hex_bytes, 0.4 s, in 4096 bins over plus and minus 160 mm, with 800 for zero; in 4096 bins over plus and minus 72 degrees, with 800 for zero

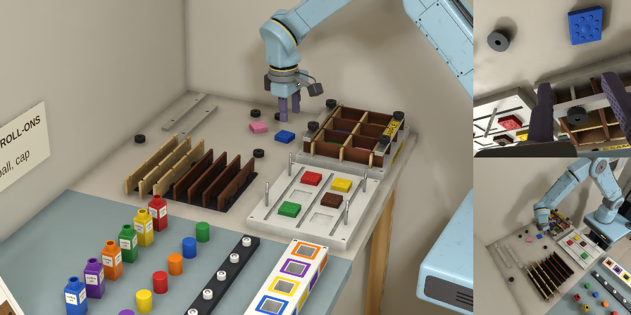R 114 768 1601, 6 100 -4, 54 0 84, 45. Camera 855, 0 48 88, 100 -1 0

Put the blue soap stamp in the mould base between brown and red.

8A48E89498017F180F5FE
